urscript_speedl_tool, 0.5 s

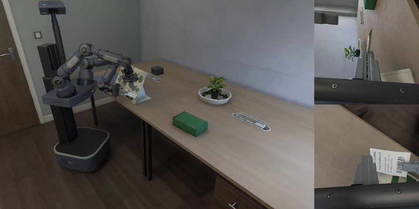R -194 650 1508, 15 99 3, -96 14 26, 0. L -264 713 1577, 95 17 -26, -16 99 5, 0. Base. Camera 848, 0 46 89, 100 0 0

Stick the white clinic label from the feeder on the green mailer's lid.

speedl(in_tool([-0.001, 0.000, 0.000, 0.00, 0.00, 0.00]), a=5) # right
rq_move(255) # right
speedl(in_tool([0.000, 0.001, 0.001, 0.00, 0.00, 0.00]), a=5) # left
rq_move(255) # left
set_base([0.002, -0.009, 0.009])
